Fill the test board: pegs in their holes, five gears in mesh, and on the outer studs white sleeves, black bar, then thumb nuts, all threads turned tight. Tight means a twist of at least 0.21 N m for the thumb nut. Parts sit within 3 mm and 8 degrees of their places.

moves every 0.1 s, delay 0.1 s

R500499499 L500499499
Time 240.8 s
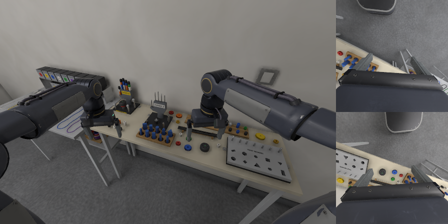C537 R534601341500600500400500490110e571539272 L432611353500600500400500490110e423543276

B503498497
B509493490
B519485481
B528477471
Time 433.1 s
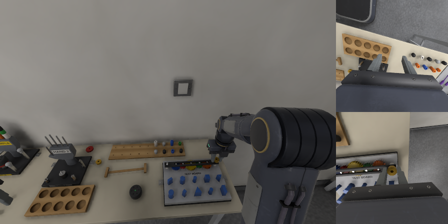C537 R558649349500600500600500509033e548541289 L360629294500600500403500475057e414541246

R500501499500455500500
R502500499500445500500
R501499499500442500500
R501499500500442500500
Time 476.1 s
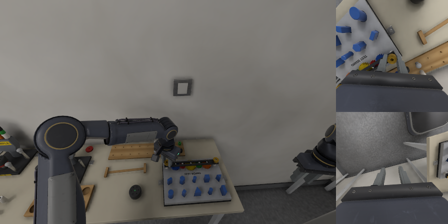C537 R623629315500600500401500512037e576539260 L498649345500600500424500565026e434563308

L499499498500557501500e490514510
L499499498500557500500
L499499498500558500500
L499499498500558500500
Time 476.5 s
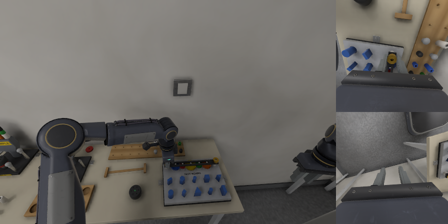C537 R623629315500600500401500512037e576539260 L498649345500600501507499600026e430569312

L499499498500558500500e491517509
L499499498500558500500
L499499498500558500500
L499499499500558500500
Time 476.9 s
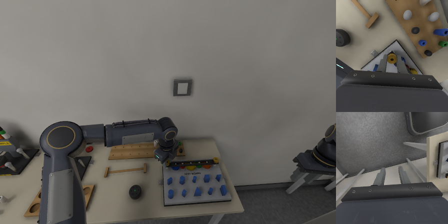C537 R623629315500600500401500512037e576539260 L498649345500600501579499561025e427575315

L499499499500558500500e494518509
L499499499500547500500
L499499499500524500500
hold
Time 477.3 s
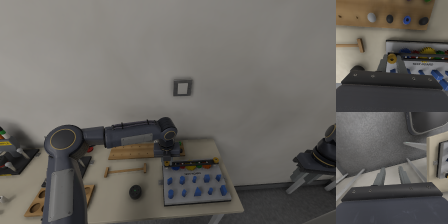C537 R623629315500600500401500512037e576539261 L498649345500600500600500497025e425580318

hold
L499499499500500500512
L499498499500496500500
L499498499500476500500
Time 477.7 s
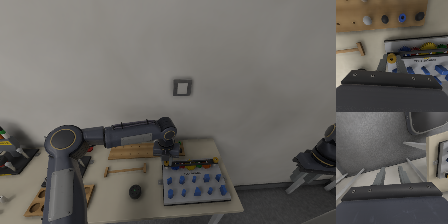C537 R623629315500600500401500512037e576539261 L498649345500600500600500490025e425581318

L499498499500455500500
L499498499500444500500e506487494
L499499499500443500500
L499500500500442500500
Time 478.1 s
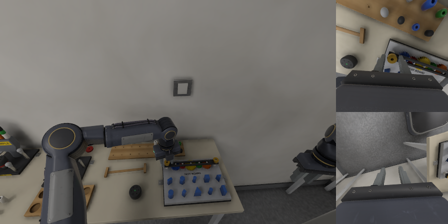C537 R623629315500600500401500512037e576539261 L498649345500600500585500552037e427575315

L499499499500442500500e507487494
L499499499499442500500
L499500499500443500500
L500499499500443500500
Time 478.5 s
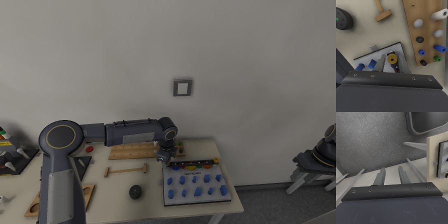C537 R623629315500600500401500512037e576539261 L498649345500600500517500599037e430569312

L500499499500443500500e508488492
L499499499500442500500
L499499499500443500500
L499499499500443500500e509489492
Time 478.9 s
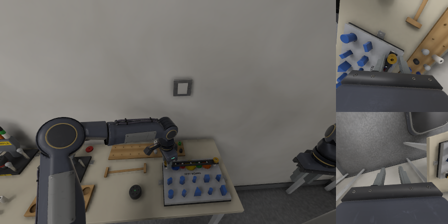C537 R623629315500600500401500512037e576539261 L498649345500600500437500578037e434563308

L499499499500443500500
L499499499500443500500
L499499499501442500500
L500500499501444500500e510491493
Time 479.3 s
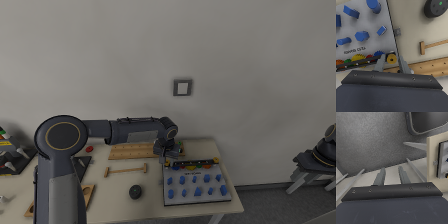C537 R623629315500600500401500512037e576539261 L498649345500600500400500505037e439558304

L500499499500443500500
L499499500500443499500
L499499499500444500500
L499500499500442500500
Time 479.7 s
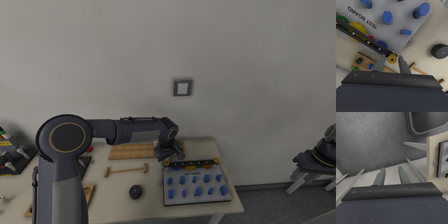C537 R623629315500600500401500512037e576539261 L498649345500600500422500437037e443555302

L499499499500443500500e512493492
L499499499501443500500
L499499499501443500500
L500499499500443500500
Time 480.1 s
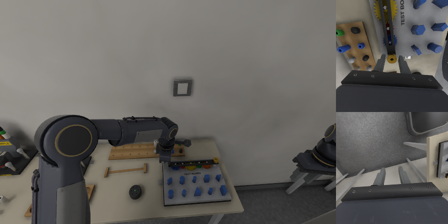C537 R623629315500600500401500512037e576539261 L498649345500600500496500400037e448552298

L500500499500446500463e522493487
L499500499500467500500
L499499499500488500500
hold
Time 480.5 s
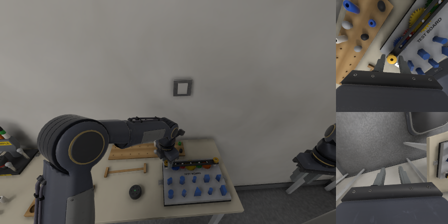C537 R623629315500600500401500512037e576539261 L498649345500600500562500421035e456549293

hold
hold
L499499499500504500500e504499497
L499499499500524500500e504499497
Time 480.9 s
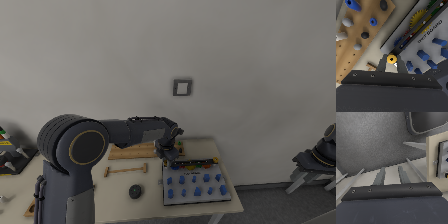C537 R623629315500600500401500512037e576539261 L498649345500600500563500423027e456549293

L499499499500545500500
L499499499500555500500
L499499499500557499500
L499499499500557499500
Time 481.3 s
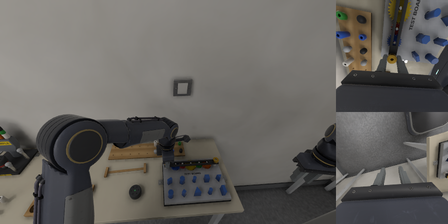C537 R623629315500600500401500512037e576539261 L498649345500600500504500400027e455550294

L499499499500557500500
L499499499500557500500
L499499499500558500500e484508511
L499499499500558500500
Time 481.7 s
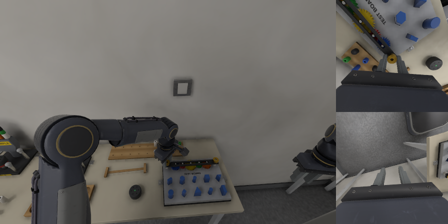C537 R623629315500600500401500512037e576539261 L498649345500600500428500431027e449552297

L499499499500557500500
L499499499500557500500
L499499499500558500500
L499499499500556500500
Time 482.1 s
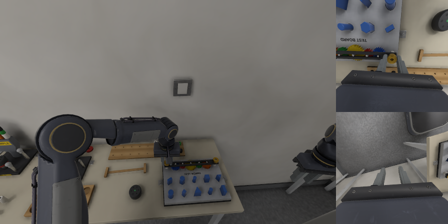C537 R623629315500600500401500512037e576539261 L498649345500600500400500509027e443555302

L499499499500556500500e486512511
L499499499500558500500
L499499499500558500500
L499499499500556500500
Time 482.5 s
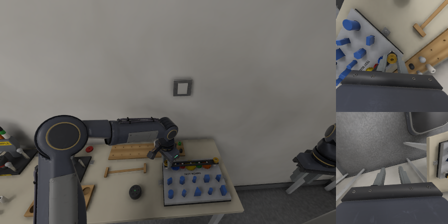C537 R623629315500600500401500512037e576539261 L498649345500600500449500586027e436561307

L499499499500558500500
L499499499500558500500
L499499499500558500500e489515510
L499499499500558500500
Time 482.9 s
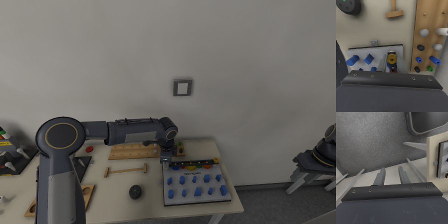C537 R623629315500600500401500512037e576539261 L498649345500600500531500595027e432566310

L499499499500557500500
L499499499500556500500
L499499499500557500500e492516509
L499499499500558500500
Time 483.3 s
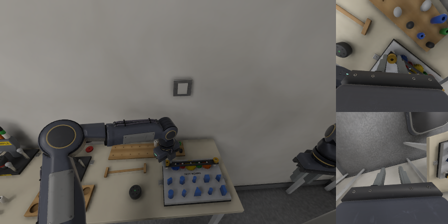C537 R623629315500600500401500512037e576539261 L498649345500600500591500541027e428572314

L499499499500554500500
L499499499500534500500
hold
L499499499500502500500
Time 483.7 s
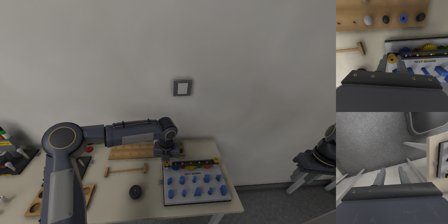C537 R623629315500600500401500512037e576539261 L498649345500600500600500490027e427576316

hold
L499499499500500500510
hold
L499499499500496500500
L499499499500477500500
L499499499500455500500e504491496
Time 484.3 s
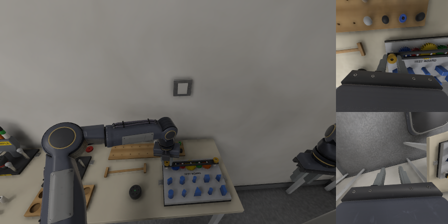C537 R623629315500600500401500512037e576539261 L498649345500600500600500492027e427575316

L499499499500444500500
L499500499500443500500
L500499499500442500500
L500499499500442500500e508488493
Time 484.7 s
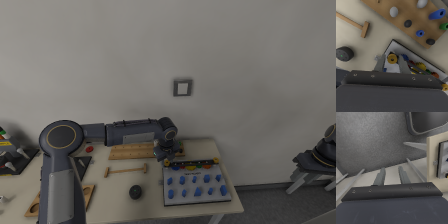C537 R623629315500600500401500512037e576539261 L498649345500600500572500569037e430569312

L499499499500443500500
L499500499500443500500
L499499499500443500500
L500499499500442500500
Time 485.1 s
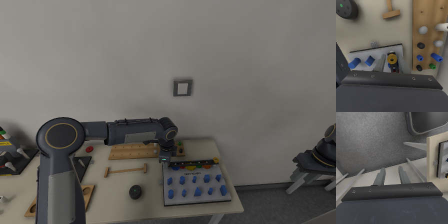C537 R623629315500600500401500512037e576539261 L498649345500600500497500600037e434563308

L499499499500442500500e509490492
L499499499500443500500
L499499499500443500500
L500499499500444500500
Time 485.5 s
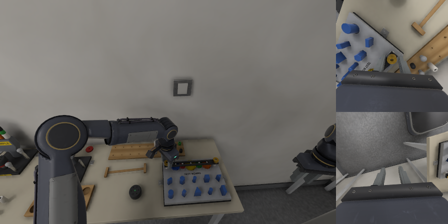C537 R623629315500600500401500512037e576539261 L498649345500600500423500563037e439558305

L499499499500443500500
L499499499500443500500e510492492
L499499499500442500500
L500500499500443500500
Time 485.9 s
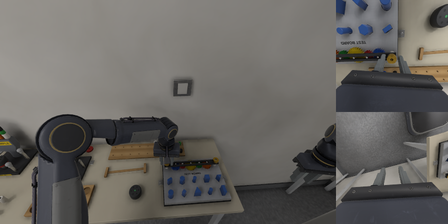C537 R623629315500600500401500512037e576539261 L498649345500600500400500495037e443555302

L500499499501442500500
L499499499501443500500
L499499499500442500500e512494492
L499500499500443499500
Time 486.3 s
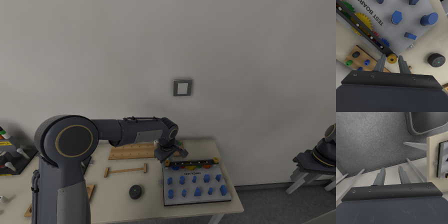C537 R623629315500600500401500512037e576539261 L498649345500600500446500416037e450551297

L499500499500443500500
L499499499500443500500
L500499499500442500500
L499499499500446500464
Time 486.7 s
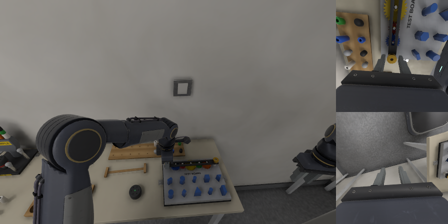C537 R623629315500600500401500512037e576539261 L498649345500600500527500404037e457549293

L499499499500466500500
L499499499501486500500
L499500499
hold
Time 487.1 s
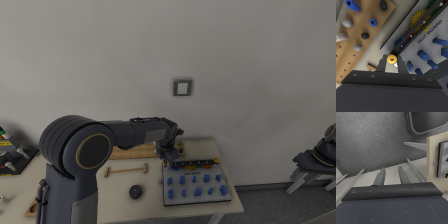C537 R623629315500600500401500512037e576539261 L498649345500600500563500423027e459548291

hold
L499500499500505500500
L499500499500524500500
L499500499500545500500
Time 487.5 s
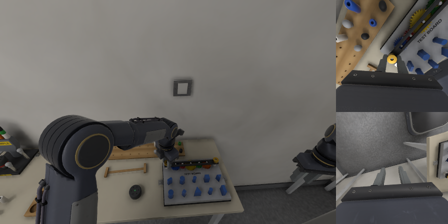C537 R623629315500600500401500512037e576539261 L498649345500600500552500415027e458548292

L499500499500556500500
L499500499500556500500
L499500499500558500500
L499500499500557500500
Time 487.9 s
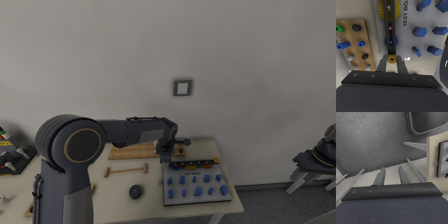C537 R623629315500600500401500512037e576539261 L498649345500600500483500401027e454550294

L499500499500558500500
L499500499500558500500e484508511
L499500498500558500500
L499500498500557500500
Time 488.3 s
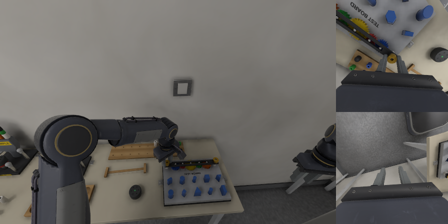C537 R623629315500600500401500512037e576539261 L498649345500600500410500457027e446553299

L499500498500558500500
L499500498500556500500
L499500498500558500500e486512511
L499500498500558500500
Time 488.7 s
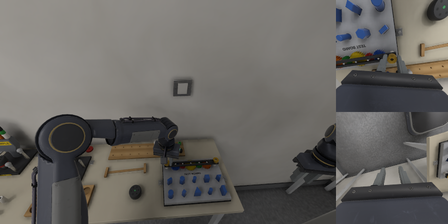C537 R623629315500600500401500512037e576539261 L498649345500600500404500528027e442556302

L499500498500558500500
L499500498500558500500
L499500498500557500500
L499500499500556500500
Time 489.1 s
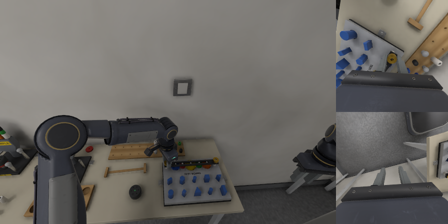C537 R623629315500600500401500512037e576539260 L498649345500600500469500595027e436561307

L499500499500557500500e489514511
L499500499500558500500
L499500499500557500500
L499500499500557500500
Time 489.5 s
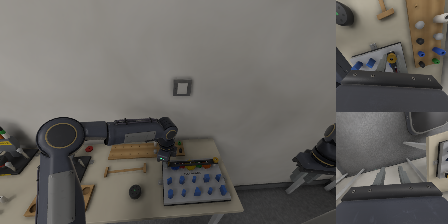C537 R623629315500600500401500512037e576539261 L498649345500600500550500586027e431567311

L499500499500557500500e491515509
L499500499500558500500
L499500499500557500500
L499500499500553500500
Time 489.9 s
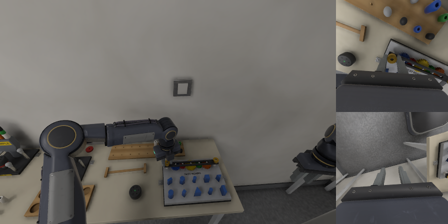C537 R623629315500600500401500512037e576539261 L498649345500600500596500530027e429572314

L499500499500533500500e496510505
L499500499500513500500
hold
hold
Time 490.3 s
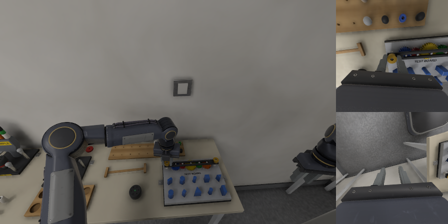C537 R623629315500600500401500512037e576539261 L498649345500600500599500490027e427575316

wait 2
L499500499501500500510
L499500499501496500500
L499501499500476500500
L499501499500454500500
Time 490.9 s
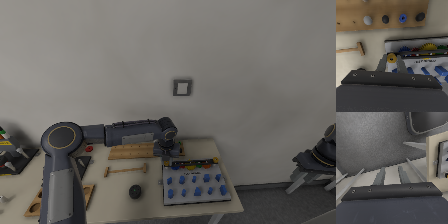C537 R623629315500600500401500512037e576539261 L498650345500600500600500504037e428574315

L500499499500444500500e507488494
L500498499500443500500
L499499499500443500500
L499499499500442500500
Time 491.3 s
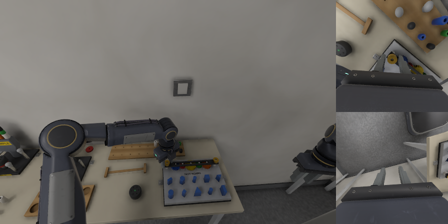C537 R623629315500600500401500512037e576539261 L498650345500600500565500576037e431568312

L499499499500441500500e509488493
L499499500500441500500
L500499499500441500500
L500499499500442500500
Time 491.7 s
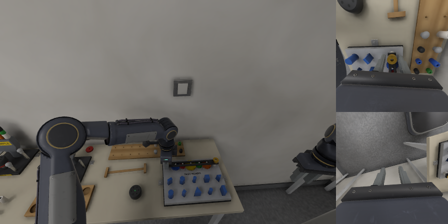C537 R623629315500600500401500512037e576539261 L498650345500600500494500600037e434564309

L499499499500442500500e509490492
L499499499500442500500
L499499499500442500500
L499499499500443500500
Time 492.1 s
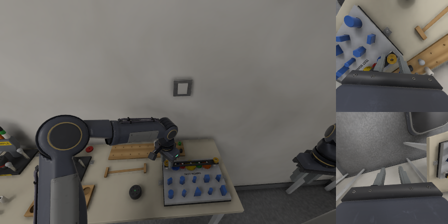C537 R623629315500600500401500512037e576539261 L498650345500600499421500561037e438559305

L499500499500442500500
L499499499500442500500e511492492
L500499499500443500500
L499500499500443500500
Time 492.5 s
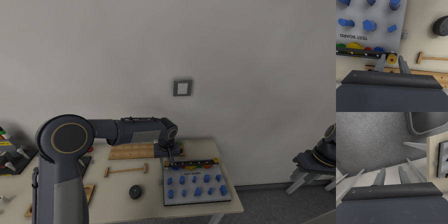C537 R623629315500600500401500512037e576539261 L498650345500600499405500470037e445554300

L499499499500442500500
L499499499500441500500
L500499499500442500500e514494491
L500500499500446500463
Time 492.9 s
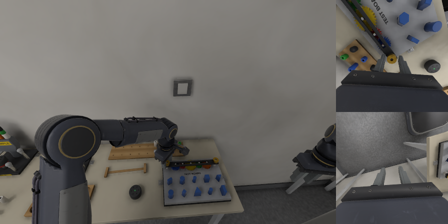C537 R623629315500600500401500512037e576539261 L498650345500600500451500413037e450552297

L499499499501466500500
L499499499501488500500
L499500499500498500500
L499500499
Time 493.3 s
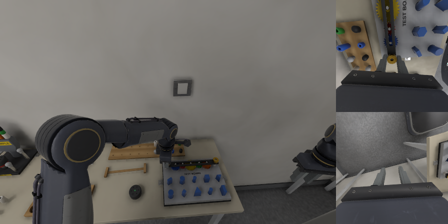C537 R623629315500600500401500512037e576539261 L498649345501600500490501401027e453550294

hold
L499500499500504500500
L499500499500521500500
L499500499500539500500
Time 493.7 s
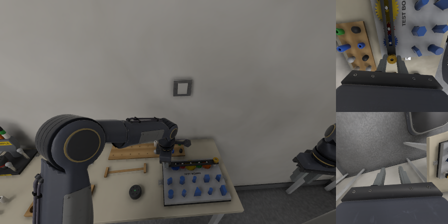C537 R623629315500600500401500512037e576539261 L498649345501600500485501401027e453550295

L499500499500548500500
L499500499500550500500e486508511
L499500499500551500500
L499500499500550500500
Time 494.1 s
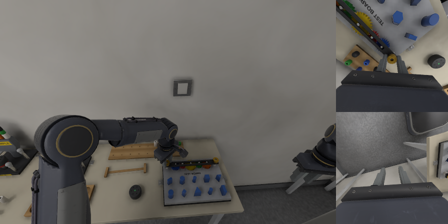C537 R623629315500600500401500512037e576539261 L498649345501600500425501434027e448552298

L499500499500551500500
L499500499500550500500
L499500499500549500500
L499500499500549500500e488510510
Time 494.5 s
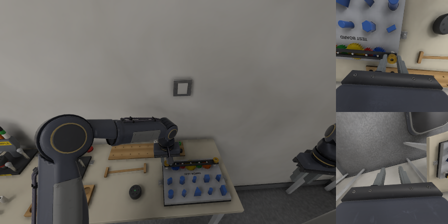C537 R623629315500600500401500512037e576539261 L498650345501600500401501511027e442556302

L499500499500550500500
L499500499500549500500
L499500499500539500500
L499500499500527500500
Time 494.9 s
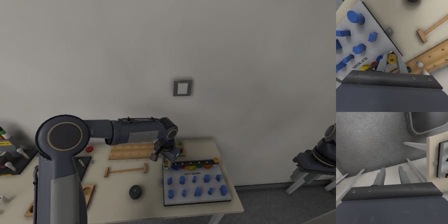C537 R623629315500600500401500512037e576539261 L498650345500600499429501570027e438559305

L499500499500521500500
L499500499500520500500
L499500499501520500500
L499500499501520500500
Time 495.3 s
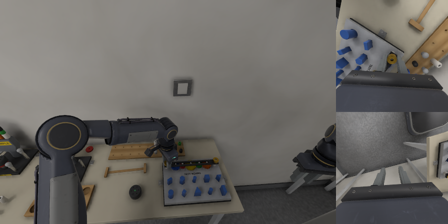C537 R623629315500600500401500512037e576539261 L498650345500600499454501589027e437561307

L499500499500520500500e495507505
L499500499500520500500
L499500499500520500500
L499500499500520500500
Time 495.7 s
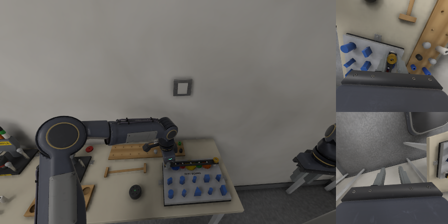C537 R623629315500600500401500512037e576539261 L498649345500600499479501598027e435563308

L499500499500521500500
L499500499500521500500
L499500499500520500500
L499500499500520500500
